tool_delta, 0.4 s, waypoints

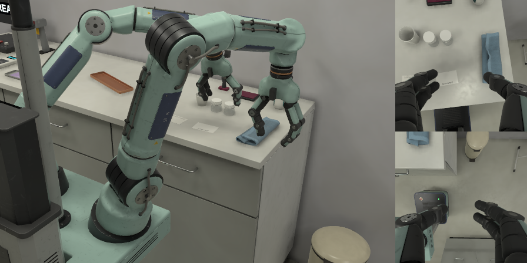R 230 584 1108, 0 100 1, 83 0 -55, 58, tips 0 -41 177, 15 39 178, -15 39 178. L 100 628 1467, 19 95 24, 83 -3 -55, 101, tips 0 62 177, 15 -62 178, -15 -62 178. Camera 766, 1 46 89, 100 -2 0

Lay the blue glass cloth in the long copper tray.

R500500500500500500501t500500500i500500500m500500500 L514556535498507501490t500495500i500508500m500508500
